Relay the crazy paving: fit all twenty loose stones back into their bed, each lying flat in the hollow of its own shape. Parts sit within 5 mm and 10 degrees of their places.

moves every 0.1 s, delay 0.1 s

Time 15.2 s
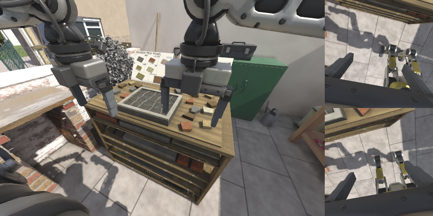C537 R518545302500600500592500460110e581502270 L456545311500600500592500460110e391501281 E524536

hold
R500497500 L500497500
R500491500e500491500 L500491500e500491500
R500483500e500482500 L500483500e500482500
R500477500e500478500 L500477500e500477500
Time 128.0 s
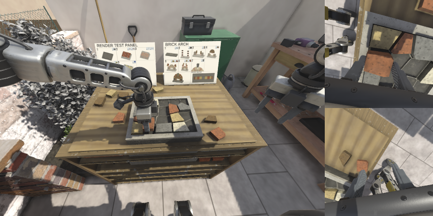C547 R594575310500600499573499431058e631528249 L485598319500600500494500600058e420520299 E498547

hold
L500504500
L500508501
L500511501
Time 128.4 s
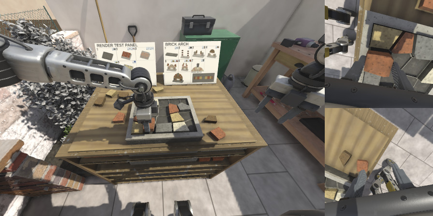C547 R594574311500600499573499431058e631528249 L485600318500600500494500600058e420521299 E498547

L500512500
L500511500
L500509500
L500506500
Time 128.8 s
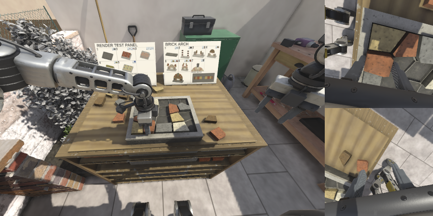C547 R594574310500600499573499431058e631528249 L485605319500600500494500600058e421524300 E498547

L500504500
hold
hold
L500500500500501500510
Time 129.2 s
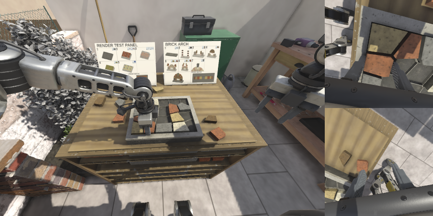C547 R594574311500600499573499431058e631528249 L485606319500600500494500600058e421525300 E498547

hold
hold
hold
L500499500
L500494500
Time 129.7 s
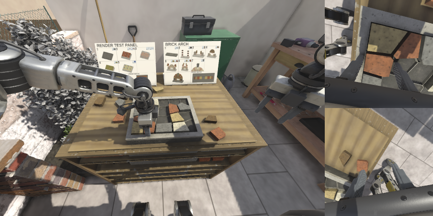C547 R594574310500600499573499431058e631528249 L486606319500600500495500600068e421525300 E498547

L500488500
L500480500
L500475500
L500478500
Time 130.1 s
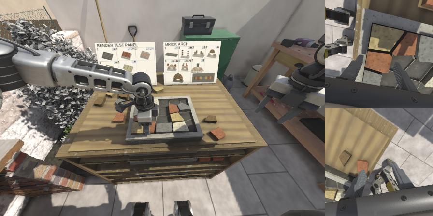C547 R594574310500600499573499431058e631528249 L486601319500600500495500600068e420522299 E498547

L500485500
L500493500
L500498500
hold
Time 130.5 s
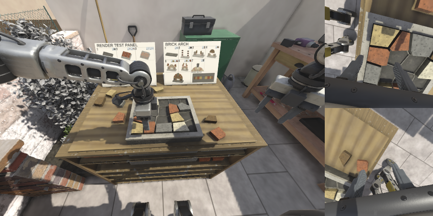C547 R594574310500600499573499431058e631528249 L485594319500600500495500600068e419518299 E498547

hold
B500500498
B500500490
B500500479
L501500500 B500500469
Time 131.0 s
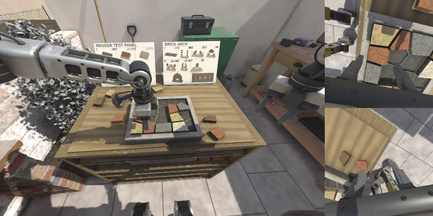C547 R595574310501600499573499431058e631528248 L485594319500600500495500600068e420518300 E498547

R501500499 B500500460
L501500500 B500500451
B500500442
B500500435
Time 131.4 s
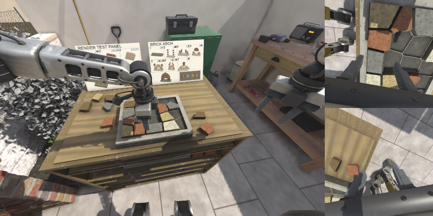C547 R595574310500600499573499431058e631528249 L486594319500600500495500600068e419518299 E498547

B500500430
R500500499 B500500427
B500500424
L501499500 B500500423
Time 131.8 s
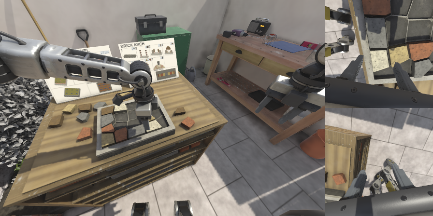C547 R595574310500600499573499431058e631528249 L486594319500600500495500600068e419518299 E498547

R501500500 B500500423
L500500500 B500500425
R500500500 B500500428
B500500433
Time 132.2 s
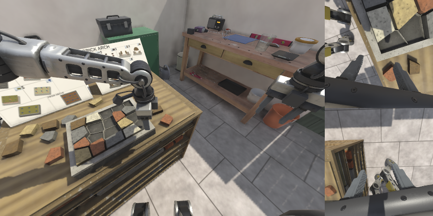C547 R595574310500600500573499431058e631528245 L486594319500600500495500600068e422518301 E498547

B500500439
B500500446
B500500454
R499500501 B500500464
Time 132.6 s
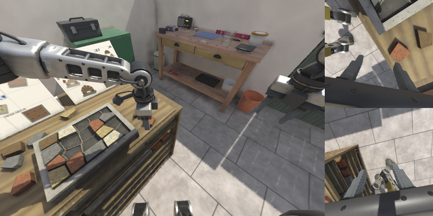C547 R595574310500600500573499431058e631528247 L486594319500600500495500600068e421518300 E498547

L499500500 B500500474
B500500484
R499500501 L499500500
hold
